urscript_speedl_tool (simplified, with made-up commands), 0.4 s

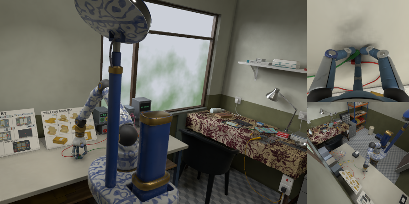R -437 803 1395, -3 100 -8, -100 -3 3, 13, tips 0 -16 145, 12 7 144, -11 7 145. Base. Camera 818, 2 26 97, 100 -9 0

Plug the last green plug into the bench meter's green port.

speedl(in_tool([0.000, 0.001, -0.002, 0.00, 0.00, 0.00]), a=5)
rq_move(255)
set_thumb([0.000, 0.000, 0.000])
set_index([0.000, 0.000, 0.000])
set_middle([0.002, -0.005, -0.001])
set_base([0.000, 0.000, 0.000])
